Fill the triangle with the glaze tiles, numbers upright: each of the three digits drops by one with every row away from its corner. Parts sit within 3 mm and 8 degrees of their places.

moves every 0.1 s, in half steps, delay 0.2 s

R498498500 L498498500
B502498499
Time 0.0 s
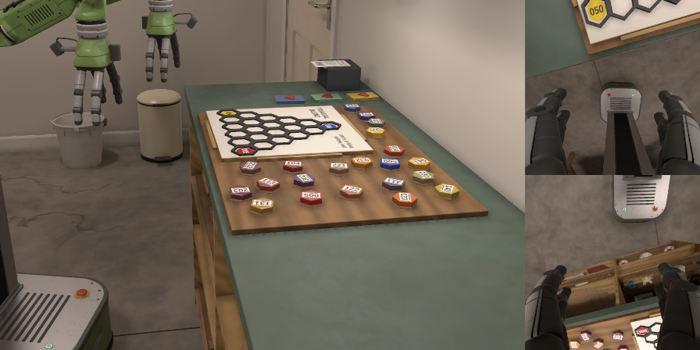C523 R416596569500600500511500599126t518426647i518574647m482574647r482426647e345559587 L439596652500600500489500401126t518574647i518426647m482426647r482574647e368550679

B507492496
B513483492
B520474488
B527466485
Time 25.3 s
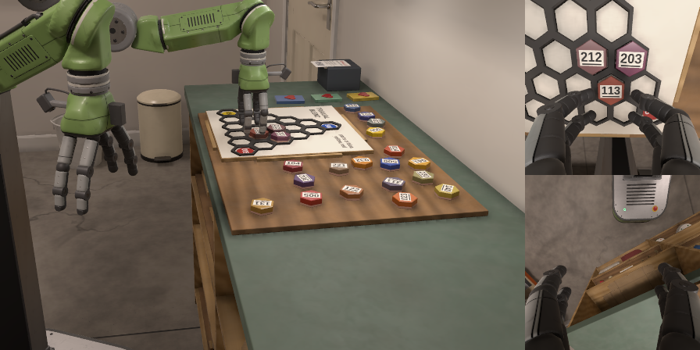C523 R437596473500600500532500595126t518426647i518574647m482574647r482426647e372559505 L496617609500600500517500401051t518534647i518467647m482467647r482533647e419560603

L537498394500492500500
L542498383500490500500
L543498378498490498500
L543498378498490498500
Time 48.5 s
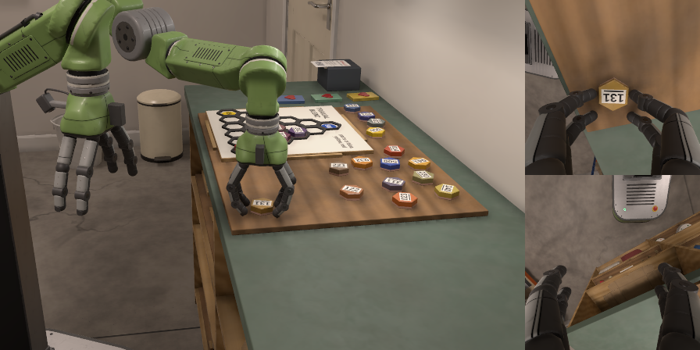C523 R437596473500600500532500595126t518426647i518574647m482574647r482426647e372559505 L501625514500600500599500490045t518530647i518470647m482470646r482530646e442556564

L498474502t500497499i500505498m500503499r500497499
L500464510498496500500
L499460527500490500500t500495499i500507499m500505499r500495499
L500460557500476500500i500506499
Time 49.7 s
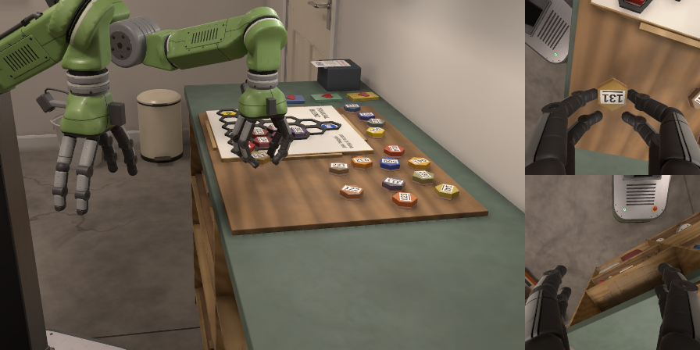C523 R437596473500600500532500595126t518426647i518574647m482574647r482426647e372559505 L501614552500600499589500545038t518527647i518473647m482478646r482522646e432564585

L496500635502444502500
L497500637502444500500
L497500637502442500500
L497500637502442502500
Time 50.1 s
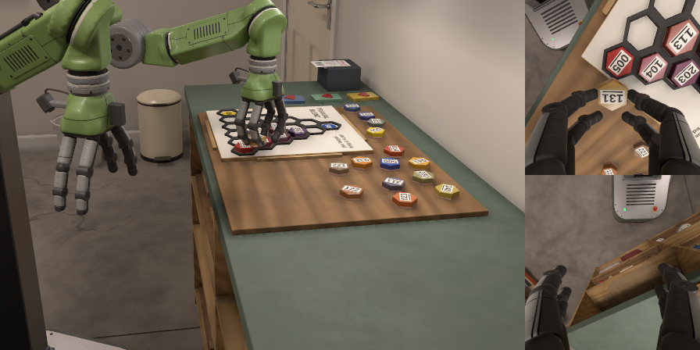C523 R437596473500600500532500595126t518426647i518574647m482574647r482426647e372559505 L501614580500600499563501577038t518527647i518473647m482478646r482522646e427567595

L495500637502444502500
L495502637502444500500
L494502633502444500500
L492502623502448500500
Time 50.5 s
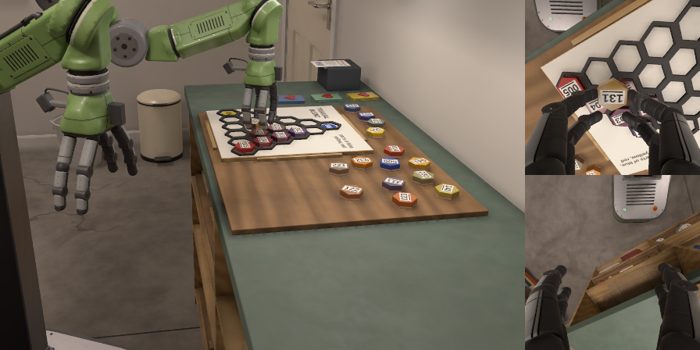C523 R437596473500600500532500595126t518426647i518574647m482574647r482426647e372559505 L501614609500600499527501596038t518527647i518473647m482478646r482522646e426568603

L491504607502456500500
L493506572502470502500
L497504537502484502500
L498506513502494500500
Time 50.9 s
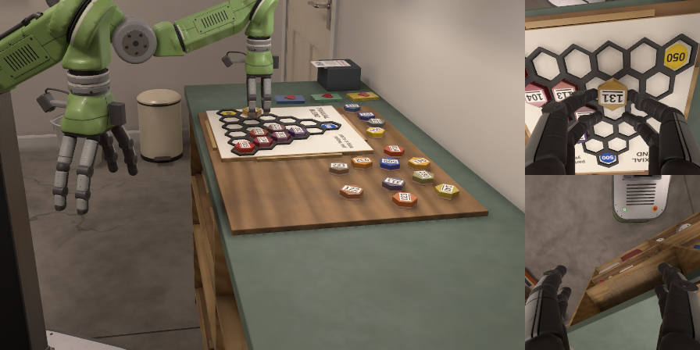C523 R437596473500600500532500595126t518426647i518574647m482574647r482426647e372559505 L500615632500600499493501600038t518527647i518473647m482478646r482522646e428568611

L498508502
L498506498
L498504498
hold
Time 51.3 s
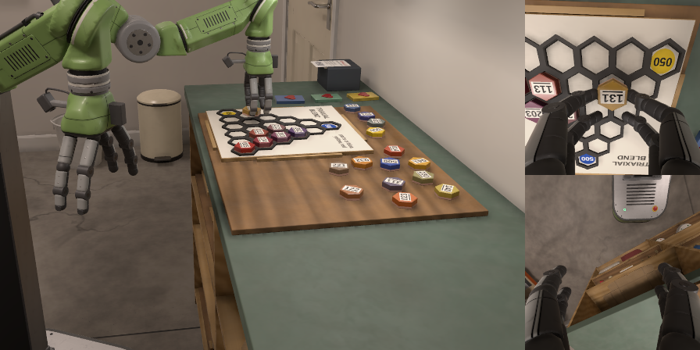C523 R437596473500600500532500595126t518426647i518574647m482574647r482426647e372559505 L500617640500600500482500598038t518527647i518473647m482478646r482522646e429568613

hold
hold
hold
hold
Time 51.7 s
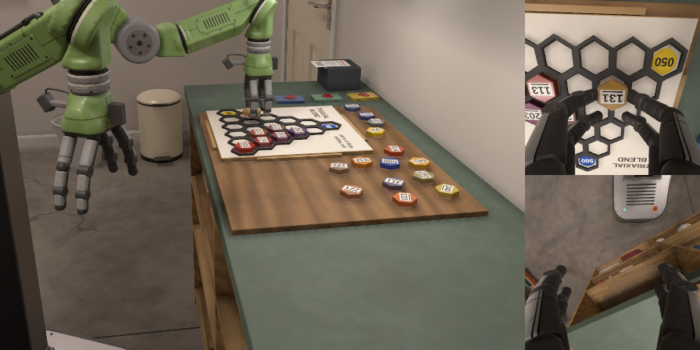C523 R437596473500600500532500595126t518426647i518574647m482574647r482426647e372559505 L500618640500600500482500598038t518527647i518473647m482478646r482522646e428568613

L497498496
hold
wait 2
L496508499
L498520498t500497499i500504499
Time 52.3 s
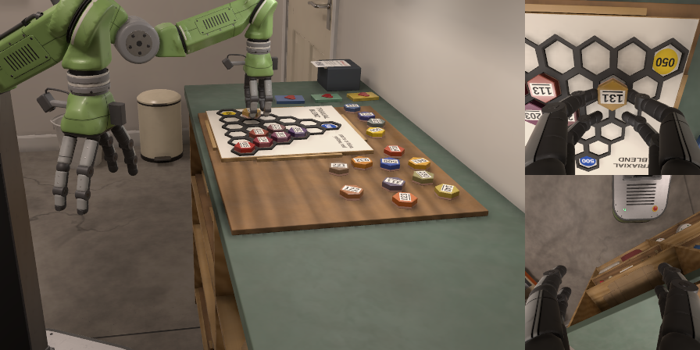C523 R437596473500600500532500595126t518426647i518574647m482574647r482426647e372559505 L500618639500600500483500598038t518527647i518473647m482478646r482522646e428568613

L498520498t500499500i500502500
L498512498t500501500i500499500m500499500r500501500
Lt500501500i500499500m500498500r500502500
Lt500502500i500498500m500497500r500503500
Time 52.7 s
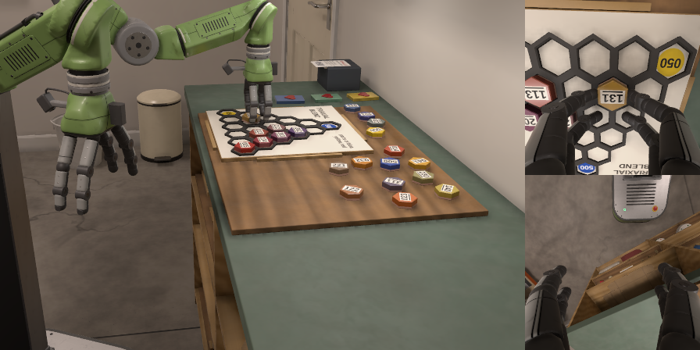C523 R437596473500600500532500595126t518426647i518574647m482574647r482426647e372559505 L499622639500600500483500598039t518527647i518472647m482478646r482522646e428569612

Lt500502500i500497500m500497500r500503500
Lt500504500i500496500m500496500r500504500
Lt500502500i500498500m500495501r500505501
L498496500m500495501r500505501
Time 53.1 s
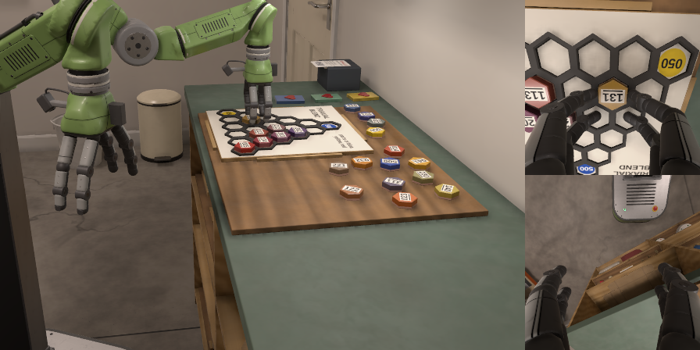C523 R437596473500600500532500595126t518426647i518574647m482574647r482426647e372559505 L499622639500600500482500598044t518530647i518470647m482475646r482525646e428570612

L498486500t500503500i500498500m500493501r500507501
L500476498
L502468491500498500500t500502500
L509468480500498498500
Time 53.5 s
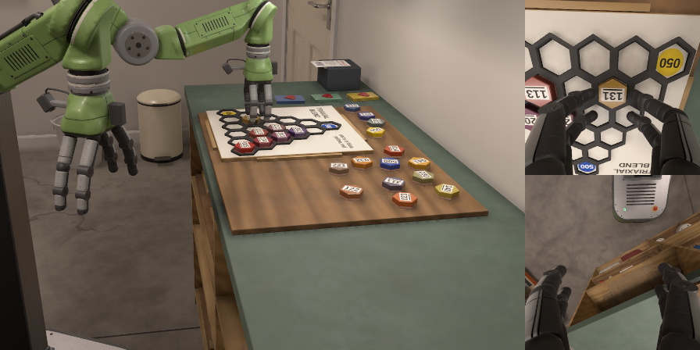C523 R437596473500600500532500595126t518426647i518574647m482574647r482426647e372559505 L499620639500600500483500598049t518533647i518468647m482469647r482531647e428569612

L525478457501496494500
L542490431502494491500
L554496415502492489500
L560496406503490485500
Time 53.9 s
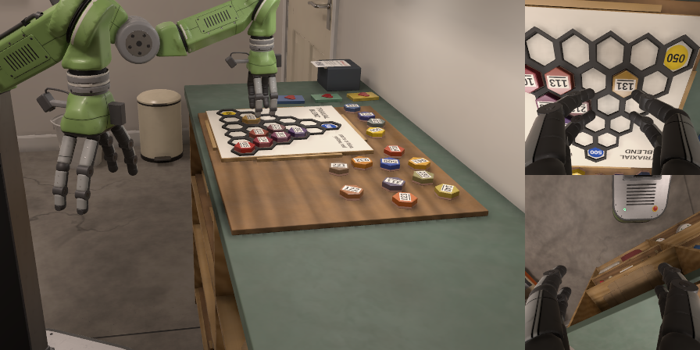C523 R437596473500600500532500595126t518426647i518574647m482574647r482426647e372559505 L504615633503600501480500598051t518534647i518467647m482466647r482534647e429568611

L561496401503490485500
L561496399503490485500
L561496399501490486500
L561496401501490486500
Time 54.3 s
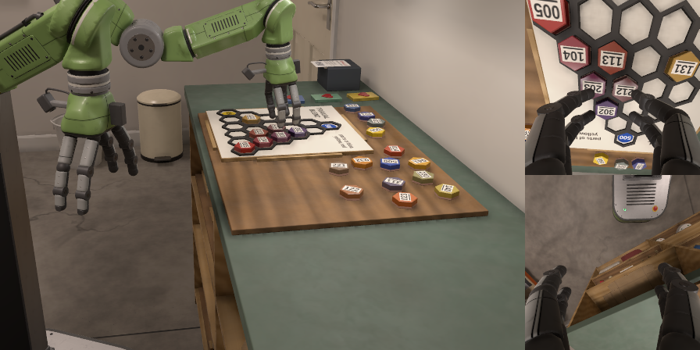C523 R437596473500600500532500595126t518426647i518574647m482574647r482426647e372559505 L515615616510599504474499597051t518534647i518467647m482466647r482534647e434569605

L563496401503490485500
L561496401503490485500
L561498401503492485500
L561502401503492485500
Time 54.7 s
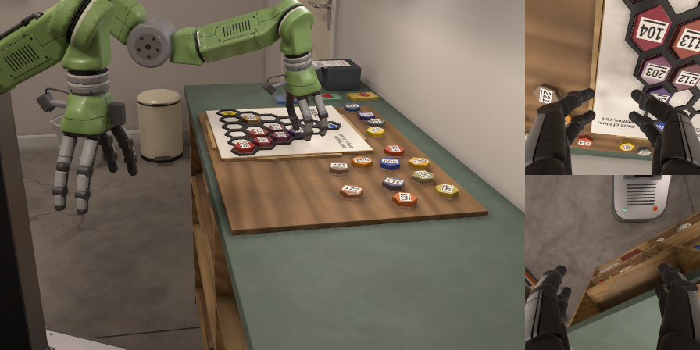C523 R437596473500600500532500595126t518426647i518574647m482574647r482426647e372559505 L529614594519598507467499594051t518534647i518467647m482466647r482534647e441567597

L555506411504492487500
L547510422504492489500
L531514448502494491500
L515516473501498494500
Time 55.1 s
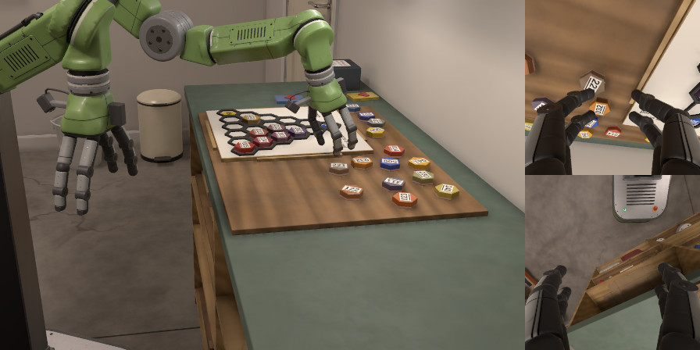C523 R437596473500600500532500595126t518426647i518574647m482574647r482426647e372559505 L543615572528595513460499592051t518534647i518467647m482466647r482534647e450561587

L505512493
L500504500
hold
L498502502
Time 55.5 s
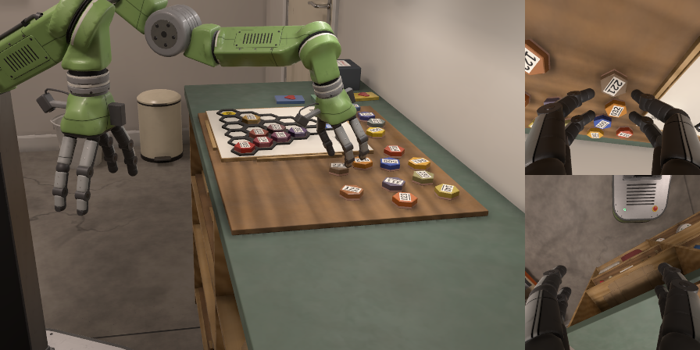C523 R437596473500600500532500595126t518426647i518574647m482574647r482426647e372559505 L547618566531594515458500591051t518534647i518467647m482466647r482534647e454557582

hold
hold
hold
hold
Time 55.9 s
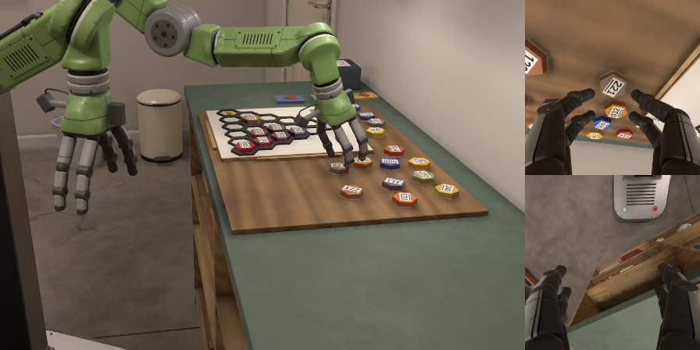C523 R437596473500600500532500595126t518426647i518574647m482574647r482426647e372559505 L547619567531594514458500591051t518534647i518467647m482466647r482534647e454557582

L496496503
hold
hold
hold
L498514502t500498500i500503500m500502500r500498500
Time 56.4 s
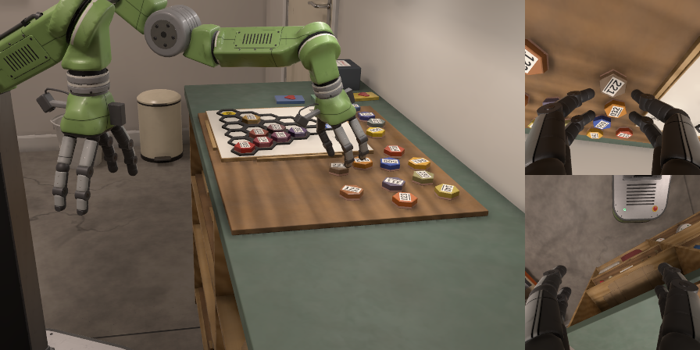C523 R437596473500600500532500595126t518426647i518574647m482574647r482426647e372559505 L547619567531594514459500591051t518534647i518467647m482466647r482534647e454557582

L496526503t500496499i500506499m500506499r500494499
L496524503t500495500i500505500m500505500r500495500
L500512502t500495500i500505500m500505500r500495500
L498506500t500496500i500504500m500504500r500496500
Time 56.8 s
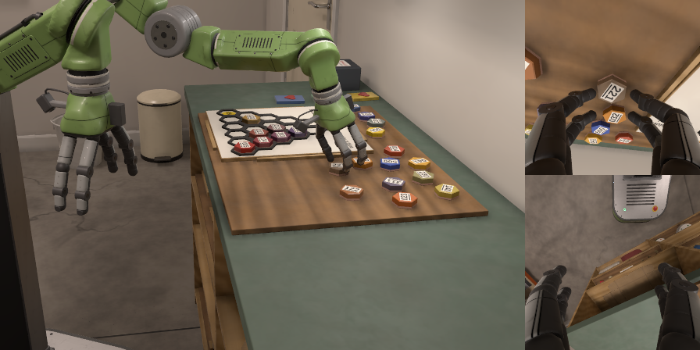C523 R437596473500600500532500595126t518426647i518574647m482574647r482426647e372559505 L547622567531594514459500591046t518531646i518470646m482469646r482531646e454557583

Lt500499500i500502500m500502500r500498500
L496486501t500497499i500505499m500505499r500495499
L496474503500502500500
L496462509500506500500t500496499i500506499m500504499r500496499
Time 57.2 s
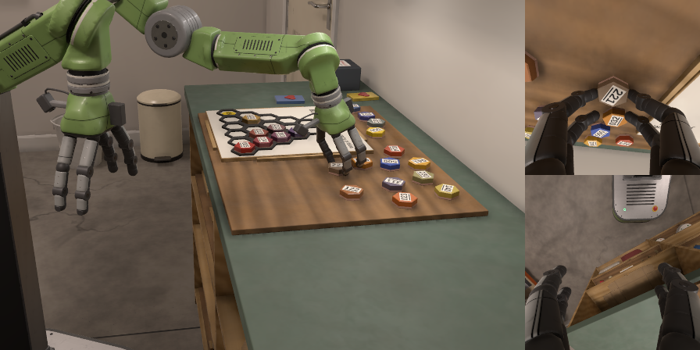C523 R437596473500600500532500595126t518426647i518574647m482574647r482426647e372559505 L547624567531594514458500591040t518528647i518472647m482473646r482527646e454557582

L488458521500512500500m500503500r500497500
L474462545500524500500t500496500i500506499m500502500r500498500
L462470570500538500500t500496499
L451482590500550500500
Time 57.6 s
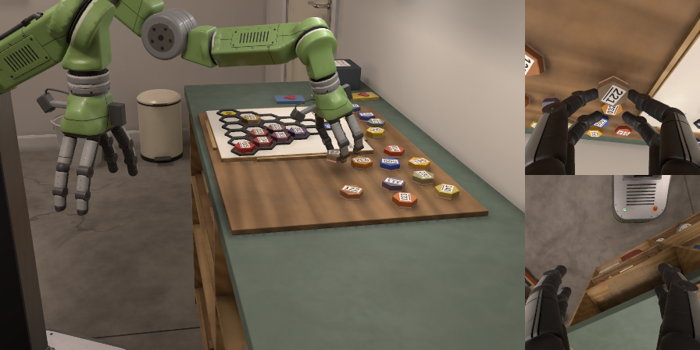C523 R437596473500600500532500595126t518426647i518574647m482574647r482426647e372559505 L545616570532594512465500594039t518528646i518473647m482477646r482522646e452559584

L445492601500558500500
L442500604500560500500
L444500604500558500500
L442500604500560500500
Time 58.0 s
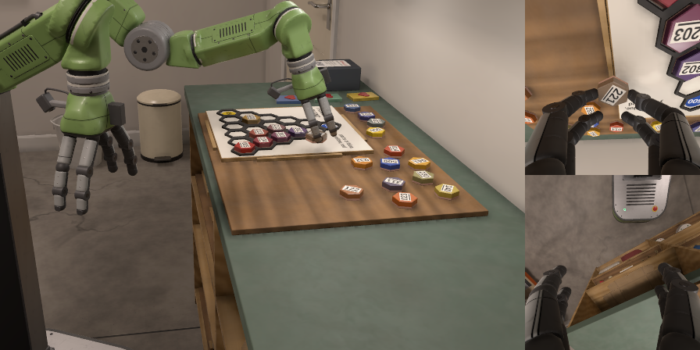C523 R437596473500600500532500595126t518426647i518574647m482574647r482426647e372559505 L535613589535594499502500600039t518527646i518473647m482478646r482522646e440568596

L441500602502560502500
L439500603502560502500
L441500602502558500500
L446504595500554500500
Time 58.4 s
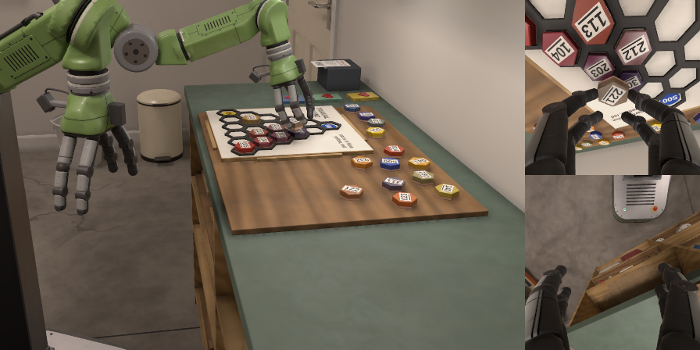C523 R437596473500600500532500595126t518426647i518574647m482574647r482426647e372559505 L524613608532594486539500592039t518527646i518473647m482478646r482522646e430571606

L452506582500546502500
L467504555502532502500
L483506528502518500500
L494506509
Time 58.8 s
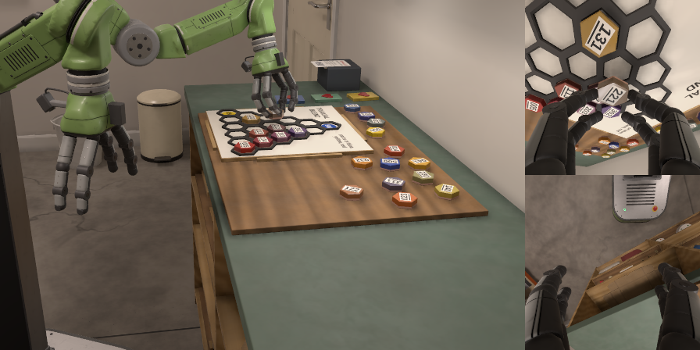C523 R437596473500600500532500595126t518426647i518574647m482574647r482426647e372559505 L512614629523594474573501569039t518527646i518473647m482478646r482522646e428570614

L496508501502502502500
L498506498
hold
L498500500
